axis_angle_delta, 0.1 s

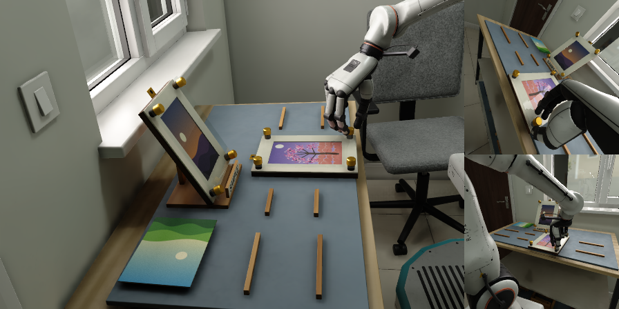R 468 -86 72, 0 -2 -100, 88 48 -1, 26, tips 21 43 177, 34 90 178, 9 90 178, -14 57 93, -30 55 85. Base. Camera 647 1109 632, 12 -88 -47, -99 -8 -10

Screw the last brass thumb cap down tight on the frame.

position: 0.0 -0.1 -0.2; rotation: 0.04 0.03 1.00 16.0; gripper: 2.3; thumb: 0.0 0.3 0.0; index: 0.0 -0.2 0.0; middle: 0.0 -0.3 0.0; ring: 0.0 0.0 0.0; little: 0.0 0.0 0.0
base: 0.0 0.0 0.0
